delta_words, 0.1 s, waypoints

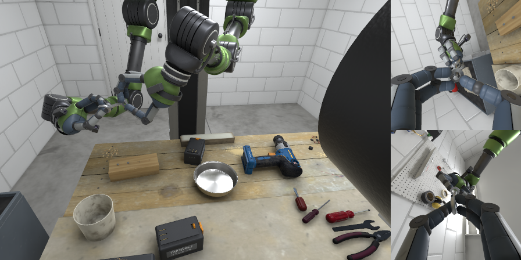R -227 248 477, 88 -42 -21, -1 -46 89, 0, tips 0 -7 144, 12 6 146, -12 7 146. L -169 223 459, -88 45 18, 38 87 -33, 9, tips 0 15 129, 12 -15 131, -12 -8 131. Camera 539, 2 54 84, 100 -3 0

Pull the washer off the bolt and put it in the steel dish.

R down 2 near 4 tipleft 2t500520489i500480489m500480489 L right 36 up 11 near 8 tipaway 0 close 9t500496498i500505498m500505498
